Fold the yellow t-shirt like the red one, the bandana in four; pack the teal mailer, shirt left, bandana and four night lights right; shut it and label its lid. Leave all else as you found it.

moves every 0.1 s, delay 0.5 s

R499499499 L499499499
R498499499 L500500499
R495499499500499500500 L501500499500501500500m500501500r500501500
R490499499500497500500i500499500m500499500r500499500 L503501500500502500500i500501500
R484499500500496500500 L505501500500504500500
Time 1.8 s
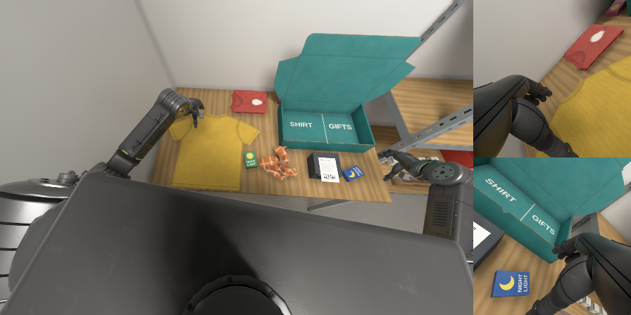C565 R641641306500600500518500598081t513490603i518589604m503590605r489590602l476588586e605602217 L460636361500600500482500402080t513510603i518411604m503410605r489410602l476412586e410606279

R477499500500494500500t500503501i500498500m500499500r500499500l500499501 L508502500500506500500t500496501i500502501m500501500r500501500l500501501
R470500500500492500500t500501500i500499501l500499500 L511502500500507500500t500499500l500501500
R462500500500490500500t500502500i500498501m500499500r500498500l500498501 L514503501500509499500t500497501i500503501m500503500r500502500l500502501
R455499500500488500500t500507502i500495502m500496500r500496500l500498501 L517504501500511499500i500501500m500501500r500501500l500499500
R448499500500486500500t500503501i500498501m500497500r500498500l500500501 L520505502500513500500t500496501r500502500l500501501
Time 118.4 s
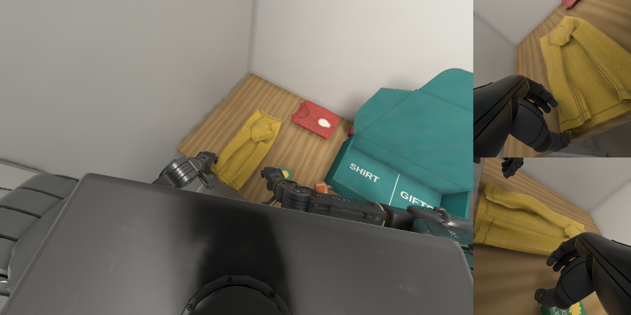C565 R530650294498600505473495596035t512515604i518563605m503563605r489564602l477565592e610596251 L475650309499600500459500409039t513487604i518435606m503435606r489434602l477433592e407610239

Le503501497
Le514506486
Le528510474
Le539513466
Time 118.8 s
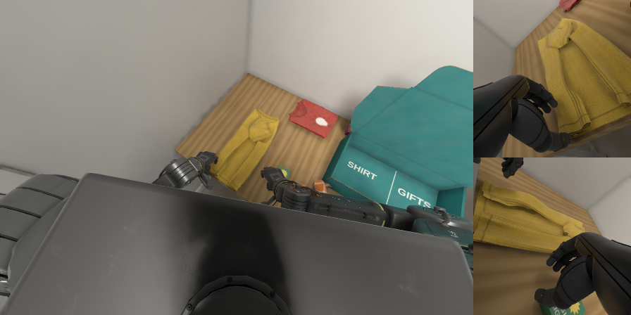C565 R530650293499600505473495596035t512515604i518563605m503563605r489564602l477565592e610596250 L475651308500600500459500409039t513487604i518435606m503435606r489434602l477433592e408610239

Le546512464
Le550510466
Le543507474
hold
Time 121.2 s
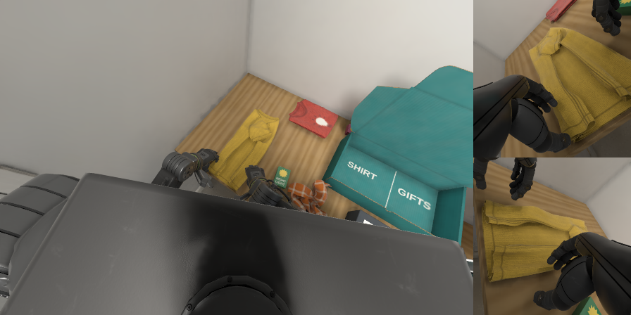C565 R514650295498600502489498599041t512512604i518566605m503566605r489567602l477568592e582618232 L475651311500600500445500417041t512487604i518434606m503434606r489433602l476431592e422615230

R483512502501510500500e458494484 L501506502501509500500
R487515501501510500500e468495489 L501508501500509500500
R492519501501508500500 L502513501500508500500
R497520500 L502518501500507500500
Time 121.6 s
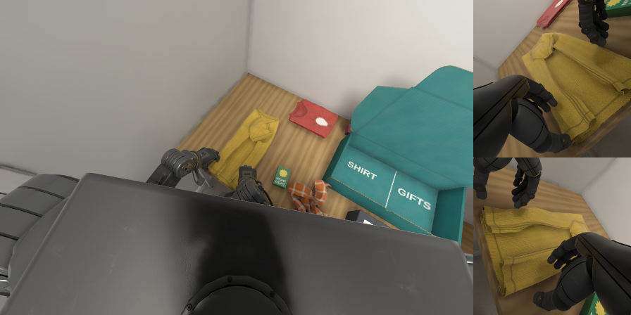C565 R506650295500600500504500600044t512512604i518568605m503568605r489568602l476569592e560622220 L475652312500600500435499424042t512488604i518433606m503433606r489432602l476431592e418614234

R500519500 L502520500500505500500
R501517499e497498496 L502519499500504500500
R501513499500500500500 L501514499500503500500
R501509499 L501509500
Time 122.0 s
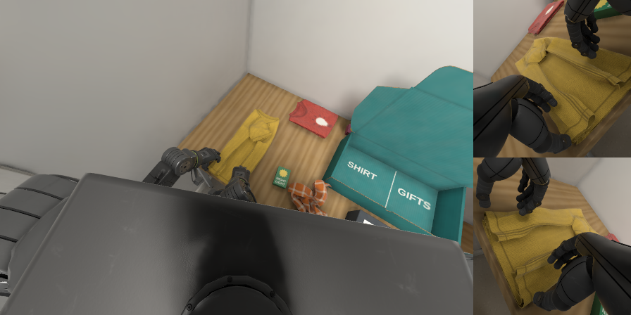C565 R501655296500600500515500599044t512512604i518568605m503568605r489568602l476569592e546621215 L475655313499600500427500432043t512489604i518433606m503433606r489432602l476431592e415613238

R501505499
L501501500500501500500
L501500499
hold
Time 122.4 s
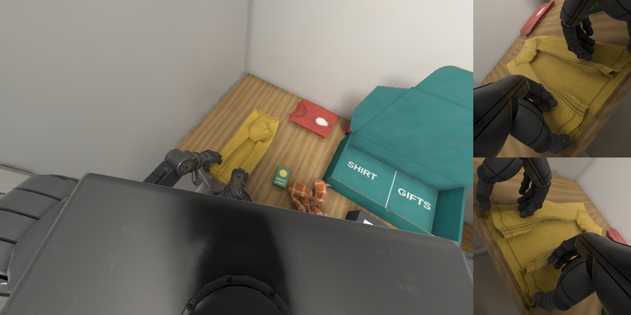C565 R500661296500600500518500598044t512512604i518568605m503568605r489568602l476569592e544620214 L476661313500600500423500436043t512489604i518433606m503433606r489432602l476431592e413613240

hold
hold
hold
L502500500
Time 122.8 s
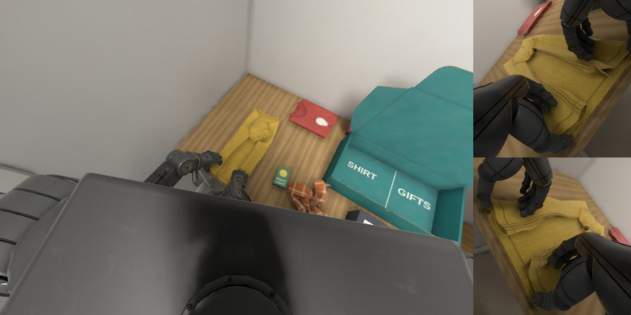C565 R500663296500600500518500598044t512512604i518568605m503568605r489568602l476569592e543620213 L476663313500600500422500438043t512489604i518433606m503433606r489432602l476431592e413613241

L503500500
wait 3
R500500500501500500500 L500500499501500499500
R500501499502500500500 L500501499501500498500
R500503499504500499500 L499502498502500497500
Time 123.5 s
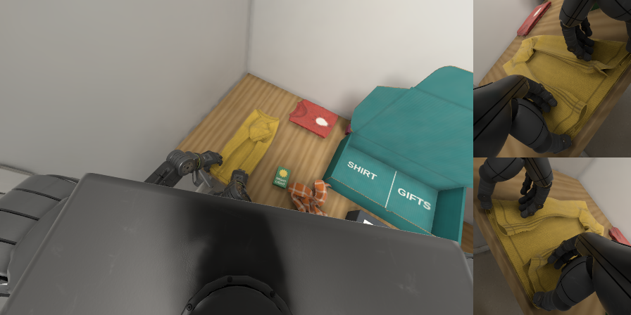C565 R500663296500600500518500598044t512512604i518568605m503568605r489568602l476569592e543620213 L476663313500600500422500438043t512489604i518433606m503433606r489432602l476431592e413613241

R500503498505500499500 L499502499503499496500
R501503498505500499500 L499502498503499496500
R501503498 L499502498503500497500
R501502499502500500500
L500501500501500499500
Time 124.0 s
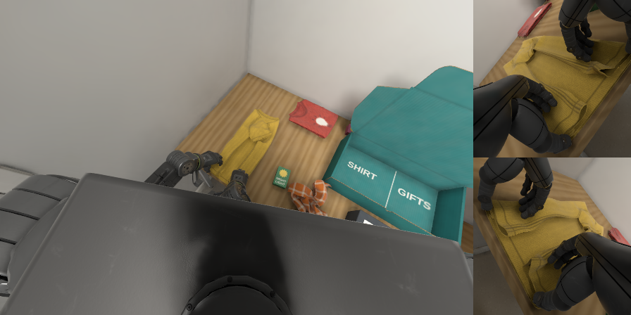C565 R500663296500600501518499598044t512512604i518568605m503568605r489568602l476569592e543620213 L476663313501600501422501438043t512489604i518433606m503433606r489432602l476431592e413613241

hold
L501500500
hold
hold
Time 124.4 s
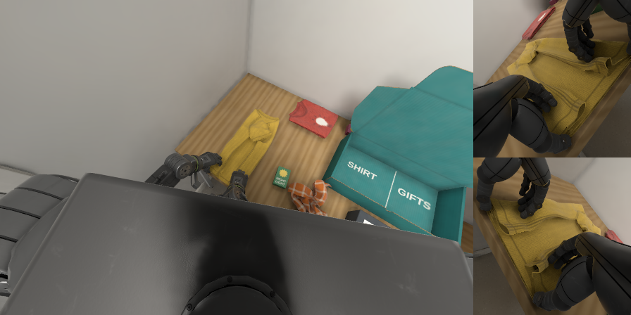C565 R500664296501600506518494598044t512512604i518568605m503568605r489568602l476569592e544620212 L476664313505600504422507438043t512489604i518433606m503433606r489432602l476431592e412612239

Rt501499500
hold
R501500500
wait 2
R501500500
R501501500
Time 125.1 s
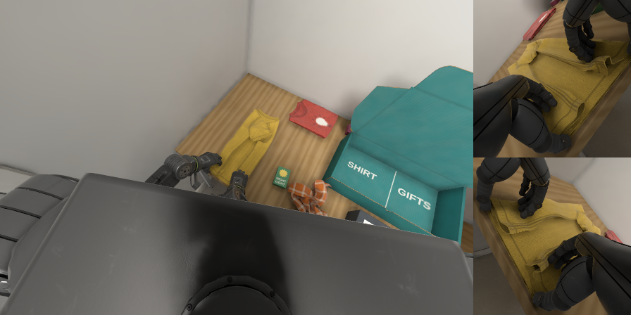C565 R500664296501600507518493598044t513511604i518568605m503568605r489568602l476569592e544620212 L476664313506600505422507437043t512489604i518433606m503433606r489432602l476431592e412612239

L501502499
R501502500 L501503499
L501503500
Rt499500500 L501503500
R501501500t499502500i500499500m500499500r500499500 Lt500499500i500501500m500501500r500501500
R501502500t500505500i500498500r500495500l500495500 L501502500t501496500i499502500r500506500l501505500
R501502501t501511499i500494500m500497499 Lt501491499i499505499m500503499r500507500l501507500
Rt501517497i500491499m500495499r500495500l500495500 L502502501t501486498i500508499m500505499r500506500
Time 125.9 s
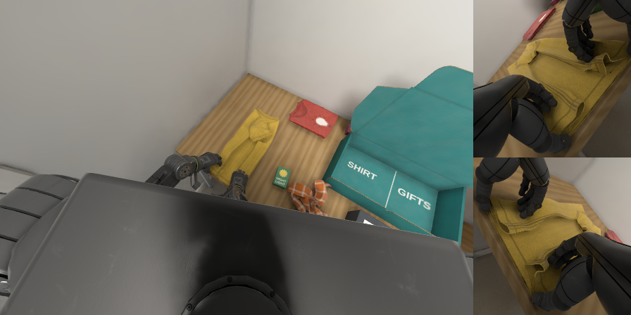C565 R500665296501600507518493598045t513511604i518568605m503568605r489568602l476569592e544620212 L476665313506600505422507437043t512489604i518433606m503433606r489432602l476431592e412612239

R501501502t501517497i500490499m500494499r500496500l500497500 Lt501483496i500510498m500506499r500504500l500504500
R501501502t501513498i500492499m500494500r500495500l500496500 L502501501t501487497i500509499m500506500r500504500l500504500
R501501502t500507499i500494499m500495500r500495500l500495500 L502501501i500507499m500505500r500504500l500505500
R500502502t500502500m500495500r500495500l500494500 L502502501t500498500m500504500r500504500l500504500
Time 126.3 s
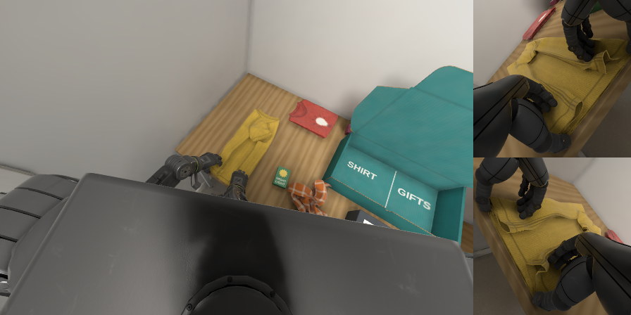C565 R500665296501600507518493598043t512512604i518567605m503567605r489566602l476568592e544620212 L476665313506600505422508437041t512488604i518434606m503433605r489434602l477432592e412612239

Rt500498501i500498500r500495500l501495500 Lt499500501m500503500r500504500l500504500
R501501501t500497501r500496500l501496500 L502502500t499501501r500504500l500503500
R501502501t500497501r500497500l500497500 L502502500
R501502501t500500501i500498500m500498500r500497500 Lt500495499i500505499m500503500r500502500l500502499
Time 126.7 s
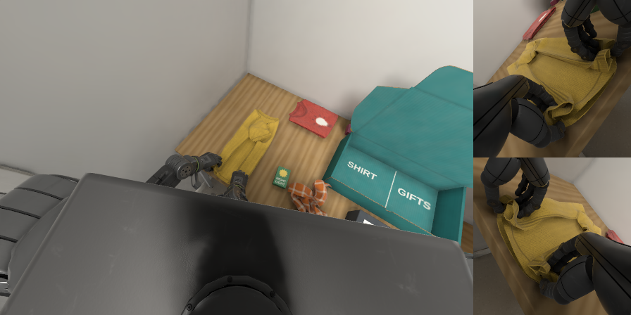C565 R500665297501600507518493598017t514530602i518557604m503561604r489560602l476562592e544620212 L476666314506600505422508437017t514471601i518442604m503439604r489441602l477439592e412612239

R501502502t500501500l500498500 L502503501m500503500
Rt500507498i500496500m500497500 Lt501491497i500506499m500504500r500501500l500502500
R501503502t501509497i500495499m500496500r500498500l500498500 L502502501i499506499m500504500r500502500
Rt500507498 Ll500502500
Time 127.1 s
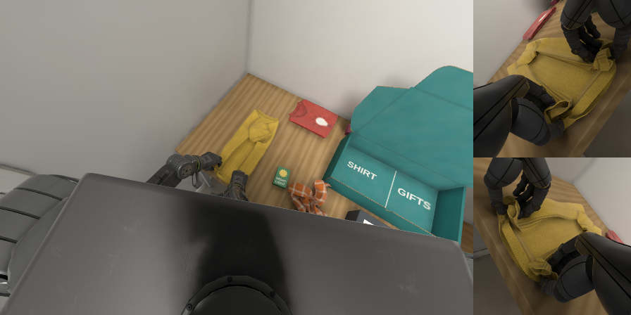C565 R500666298501600507518493598013t514530602i518554604m503557604r489554602l477556592e544620213 L477666314506600505422508437013t514470602i518445604m503443604r489446602l477444592e413613240

Rt500504499r500498500l500498500 Lt500495499r500502500l500502500
Rt500501500i500499500m500499500 Lt500497500i500503500l500502500
Rt500498501i500500501m500500501 Lt499500500i500502500r500502500
Rt499497501i500501501r500498499 Lt499502501i500501500m500501501l500502500
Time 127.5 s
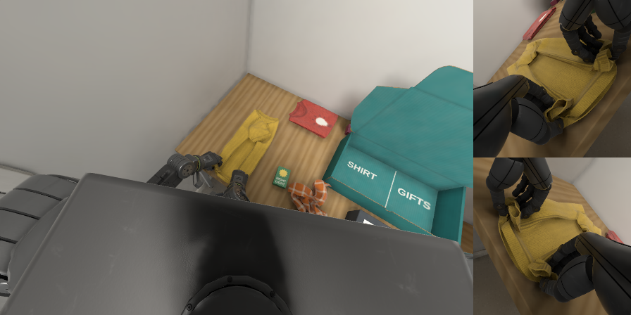C565 R501666298501600507518493598010t514531602i518552604m503555604r489552603l477553592e544620214 L478666315506600505422508437008t514468602i518448604m503446603r489448602l477446591e413613240

Rt499497501l500499500 Lt499503501i501500500r500502500
Lt499503501i500499501
Rt499498501
Rt499497501i500502501 Lt500502501m500500501
Lt500502501
Rr500498500 Lr500501500l500501500
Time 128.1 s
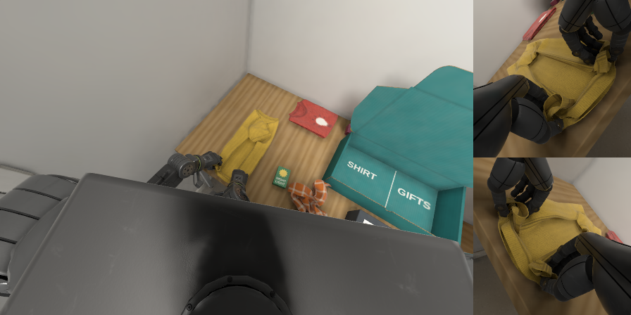C565 R500666299501600507518493598009t513530603i518551604m503552605r489549602l477551592e544620214 L478666315506600505422508437008t513469603i517450604m503448604r489451602l477450592e413613240

Rl500499500
R501503500t500501500i500499500m500499500 L500503500t500497499i500501500m500502500
R501502501t501508498i500496499m500498500 L501503501t501490497i500504499m501503500
R501502502t501515494i500493497m500496498 L502502501t501483494i500508497m501505499
R501502503t502517494i500492497m500495499 L502502502t502483494i500509497m501505499r500501500
Ri499492497m500496499r500498500l500499500 Lt501485494m500505499l500501500
L501502501t501485494r500502500
Rt501515494i499491497m500496499l500499500 Lt501484493i499509497m500505499l500502500
Ri500490497r501498500l500499500
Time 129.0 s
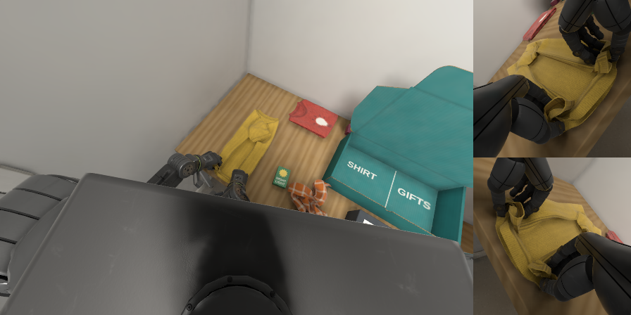C565 R501666299501600507518493598008t513530603i518550605m503552605r489548602l477549592e544620214 L478665315506600505422508437007t513470603i517451605m503449604r489453602l477452592e414613241

Rt502516494 Lr500501500
Rr500498499l500499500 Lr500501500
Rt502516493i500489496m501496498r500497499 Li500510496l500501500
Rl500499500 Lr500501499
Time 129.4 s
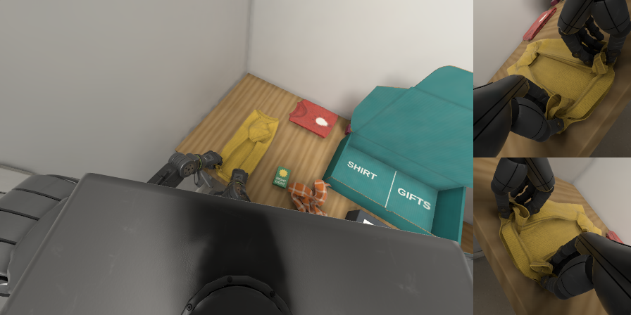C565 R501666300501600507518493598004t513533603i517550605m503549604r489547603l477548592e544621215 L479665316506600505422508437003t514467603i517452605m503451604r489454603l477453592e414614241

Rt501517493
Li500510497
Rm500496499 L500502500t501483493
Lm500505498
R501501501 L500501500r500502500
R502500501 L500500501i499510496
R502497502m500495498l500499500 L501497501499500501500l500501500
R503493502 L501493502
R504488503499499500500 L502489504499500502500
R504485504 L503485505499500502500
R505482505499499500500 L505481506499500502500
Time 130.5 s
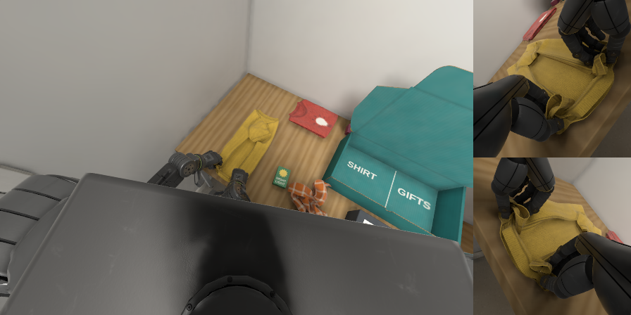C565 R501665300501600507518493598004t514533603i518550605m504548605r489546603l477546592e544621215 L479665316506600505422508437002t514467603i518452605m503452604r489456602l477455592e414614241

R507480507499499500500 L506479508498500502500
R508480509498499500500i499488496 L507480509498501503500
R509482511 L508482511498501503500
R509485512r500498500 L509485512
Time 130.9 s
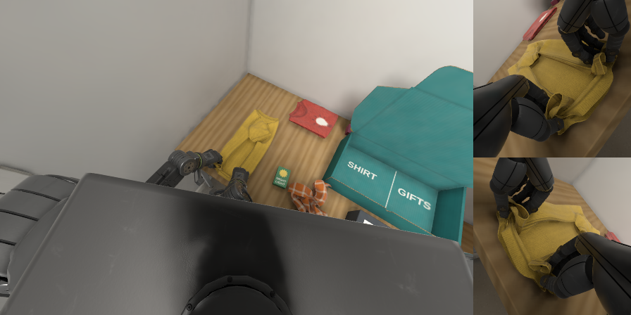C565 R501663300501600506518494598003t514533603i518550605m504548604r489546603l477545592e544621215 L479663316505600504422506437002t514467603i517452605m503452604r489457602l477456592e414614241

R510487513t501518492 L510487513
R511488515e508504517 L511488515
R513489517e510504520 L513489516
R514490518e510504521 L514490518
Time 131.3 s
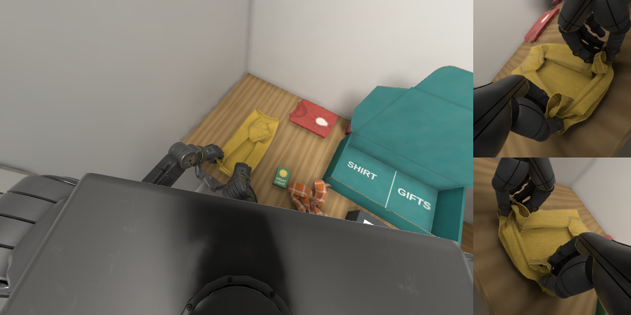C565 R504657303501600504516496599003t514533604i518550605m504548604r489546603l477545592e544621216 L480656319502600502422503438002t514467603i517452605m503452604r489457602l477456592e415615246

R515491519 L515491520
R515491520 L515491521
R515492521 L515492521
R515493521 L515493520
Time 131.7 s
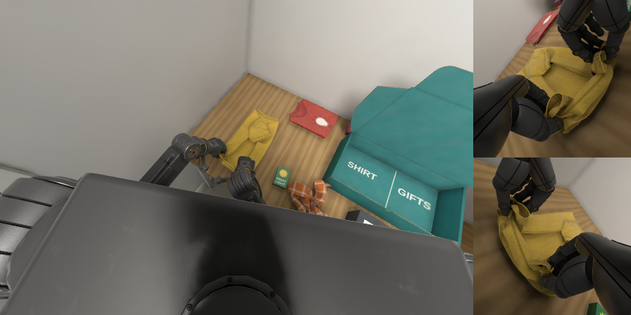C565 R507652308501600504516496599003t514533604i518550605m504548604r489545603l477545592e544622220 L484652323501600501422501438002t514467603i517452605m503452604r489457602l477456592e418616252

R516495520 L515494520
R515496520 L515495520
R515497519500500500500 L515496519500499500500
R515497519499500500500 L515497519499499501500
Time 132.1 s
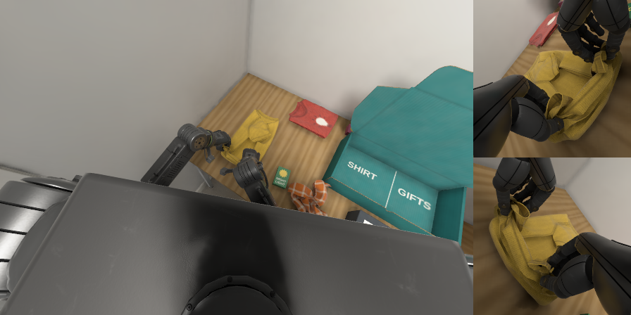C565 R511649314501600504516496599003t514533604i518550605m504548604r489545603l477545592e547623226 L488649330501600501421501438002t514467603i517452605m503452604r489457602l477456592e423618259

R515497520 L515497519
R515497520499500501500 L515497520
R514497520e511498522 L515498520500500501500
R514497520499500500500e514498523 L514498520500500501500
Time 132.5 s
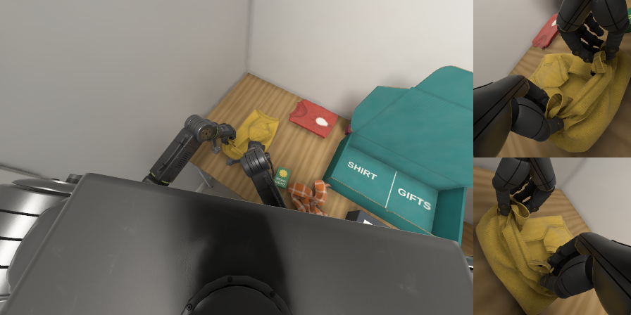C565 R516648321501600504516496599003t514533604i518550605m504548604r489545603l477545592e548623232 L493648337501600501422501438002t514467603i517452605m503452604r489457602l477456592e428619266

R515498520499500500500 L514498520499500502500
R515498520499500500500 L515497520
R515498520 L515497520499499501500e511491525
R515498520499500500500 L515498519500499501500e510490525
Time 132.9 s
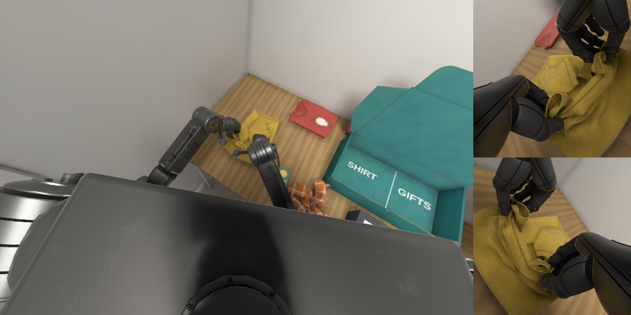C565 R521647328500600502516498599003t514533604i518550605m504548604r489545603l477545592e549623238 L498647344500600499422499437002t514467603i517452605m503452604r489457602l477456592e434618273

R514498520 L513498520500499501500
R514498520499500500500 L514498520500500501500e511488524
R514498520 L514498519499500501500e509486526
R514499519499500501500 L514498519499500501500e507483527
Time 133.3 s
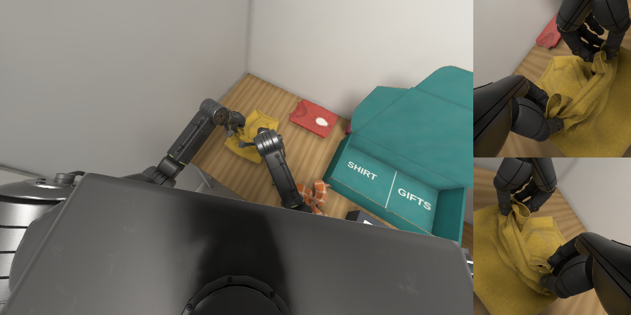C565 R526646335500600501516499599003t514533604i518550605m504547604r489545603l477545592e553622245 L503646351498600498422497438002t514467603i517452605m503452604r489457602l477456592e439617280

R514499519498500501500 L514499519499499501500e507482527
R514501519497501501500 L514500519499499502500e508481527
R514502519497501500500 L513502519499499502500e510480526
R513505519496501500500e508491523 L513504518498499502500e515482523
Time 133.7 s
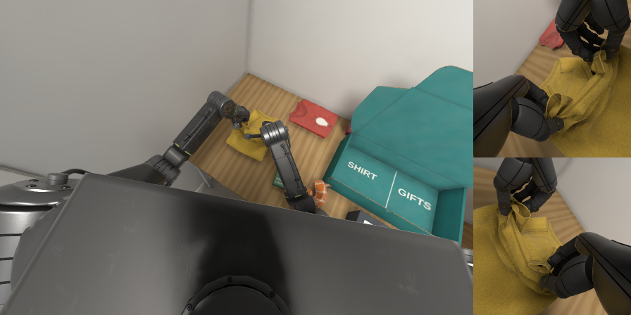C565 R530646342500600499516501599003t514533604i518550605m504547604r489545603l477545592e555621251 L507646358497600497422495437002t514467603i517452605m503452604r489457602l477456592e443613288

R513507519496501501500e514489524 L513506518498499502500
R513509518496502501500e518488525 L513508518498499502500
R513509518496502501500e519486524 L512509518499500503500
R512510516497501501500e516486522 L511510516499500502500
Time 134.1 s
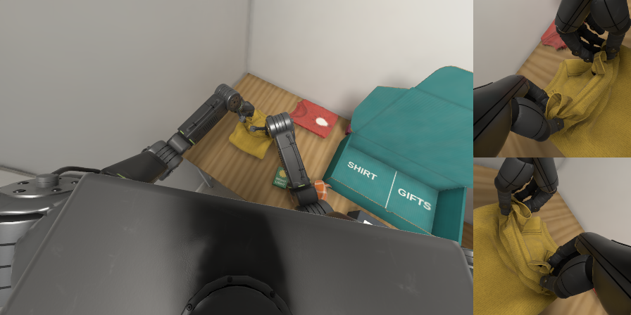C565 R535646349499600497517503599003t514533604i518550605m504547604r489545603l477545592e556619257 L512646365495600495423493437002t514467603i517452605m503452604r489457602l477456592e445608297

R510509514497501501500e512487519 L510510514499500502500
R508508511497501501500r500498499e509489516 L508508511
R506506509e507491514 L507506508500499502500
R505504506e507492511 L504504505
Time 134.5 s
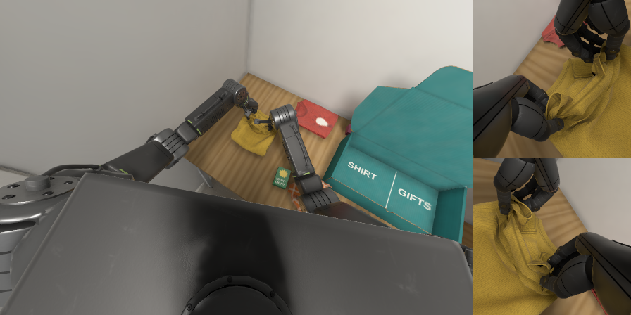C565 R539649355499600492518508598003t514533604i518550605m504547604r489545603l477545592e560616264 L516649371492599492424489436002t514467603i517452605m503452604r489457602l477456592e451602304

R503502504499500500500e507493509 L503502503
R502501502 L501500502500500500500
hold
L500499499
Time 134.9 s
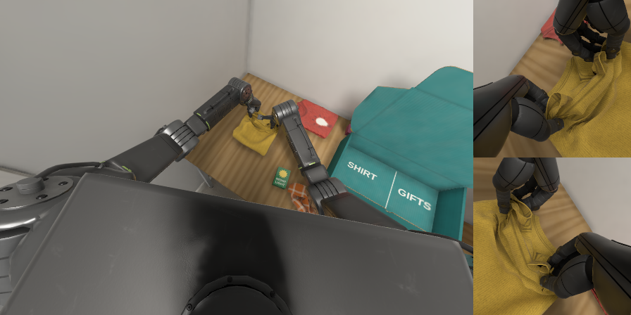C565 R542652360498599488519513597003t514533604i518550605m504547604r489544603l477545592e564612271 L519653376490599490424486436002t514467603i517452605m503452604r489457602l477456592e459597307

hold
hold
hold
hold
